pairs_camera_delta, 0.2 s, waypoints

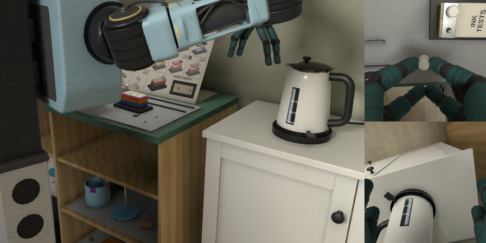R 192 -178 1080, -2 94 34, -65 -28 71, 112, tips 19 -66 131, 19 66 131, -19 66 131, -19 -66 131. L -266 -145 1388, -4 94 35, 79 24 -56, 8, tips 19 11 131, 19 -14 131, -19 -6 130, -19 7 130. Base. Camera 463, 2 -94 -35

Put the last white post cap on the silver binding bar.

R: position x=+0 y=+0 z=-1 rotation rx=+0.1 ry=+0.0 rz=+0.0 | L: position x=+34 y=+13 z=+1 rotation rx=-0.2 ry=+0.2 rz=-0.8 grip=-8 thumb thumb_x=+0 thumb_y=-5 thumb_z=-2 index index_x=+0 index_y=+8 index_z=-3 middle middle_x=+0 middle_y=+4 middle_z=-2 ring ring_x=+0 ring_y=-4 ring_z=-2 | base forward=+0 left=+0 turn_left=+0.0
